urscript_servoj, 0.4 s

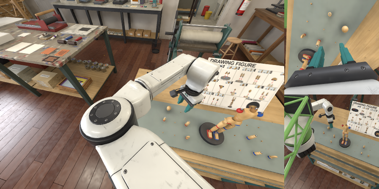R joints -50 77 94 99 -78 -86 17, 785 -27 984, 1 -5 -100, 92 39 -1, 47. Torso joints 508. Base. Camera 518 194 1423, 62 -1 -79, -1 -100 0
servoj([-0.8696, 1.3523, 1.6414, 1.7272, -1.3649, -1.4938, 0.3006])
rq_move(128)
set_torso([0.508])
set_base([0.000, 0.000, 0.0000])

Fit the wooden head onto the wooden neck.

servoj([-0.8459, 1.2861, 1.6807, 1.4910, -1.2902, -1.4418, 0.3506])
set_base([0.000, 0.000, -0.0002])
